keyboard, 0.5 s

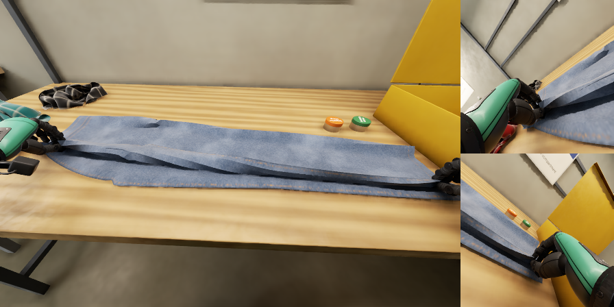R 453 268 230, 13 85 51, 12 -52 84, 1, tips 17 41 123, 20 58 125, 4 56 125, -12 57 122, -28 58 109. L -447 264 351, -14 77 63, 10 64 -76, 3, tips 17 -39 124, 20 -58 125, 4 -57 125, -13 -57 121, -28 -57 109. Base. Head -2 20. Camera 1125, 1 64 77, 100 -1 0

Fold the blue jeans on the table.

R> a1 r4 z23 thumb 0 -6 0 index 1 7 0 middle 0 6 0 ring 0 7 0 little 1 7 0 L> d1 r4 s1 z22 thumb 0 7 0 index 0 -7 0 middle 0 -6 0 ring 0 -9 0 little 0 -8 0
